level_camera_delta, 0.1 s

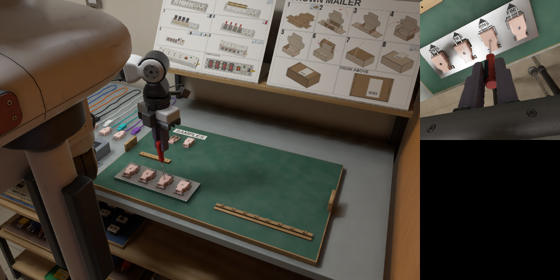R -135 541 830, 0 100 -1, 79 -1 -61, 15. Base. Camera 1505, 0 54 84, 100 0 0

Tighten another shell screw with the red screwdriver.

R500502501500523500490 B500500500
